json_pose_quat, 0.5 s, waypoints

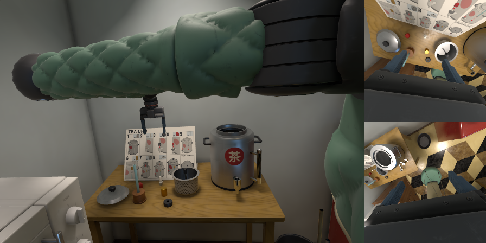R 687 1 705, 0 0 -100, 0 -100 0, 110. L 631 726 306, 0 0 -100, 20 -98 0, 89. Base. Camera -262 317 595, 93 27 -25, 26 -96 -8
{"right": {"position": [0.687, 0.001, 0.705], "rotation": [0.001, 1.000, 0.000, -0.001], "gripper": 0.110}, "left": {"position": [0.631, 0.726, 0.306], "rotation": [0.002, 0.995, 0.098, -0.001], "gripper": 0.089}, "base": [0.000, 0.000, 0.000]}

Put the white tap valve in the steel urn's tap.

{"left": {"position": [0.632, 0.727, 0.101], "rotation": [-0.001, 0.995, 0.098, 0.000], "gripper": 0.038}}
